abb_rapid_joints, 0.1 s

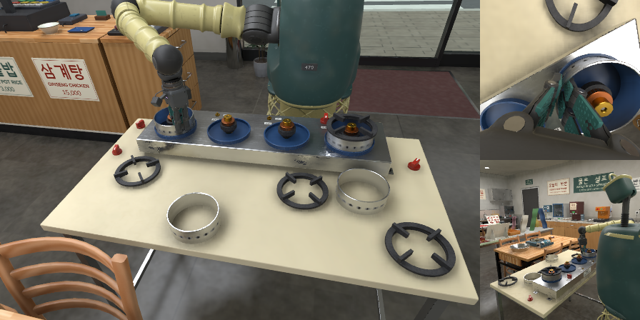R joints 134 75 45 126 -82 -84 91, 551 -402 115, -3 -2 -100, -71 -71 3, 7. Torso joints 523. Base. Camera 1365 29 665, -75 -22 -62, -23 97 -6
MoveAbsJ [134.2,75.1,45.3,126.1,-82.0,-84.5,91.2], vmax, fine, tool0;
g_MoveTo 7.2;
Set_torso [522.7];
Set_base [0.0,0.0,0.0];

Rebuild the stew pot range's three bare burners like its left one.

MoveAbsJ [134.1,75.1,45.3,126.1,-82.1,-84.3,91.2], vmax, fine, tool0;
g_MoveTo 19.3;
Set_base [0.1,0.1,0.0];
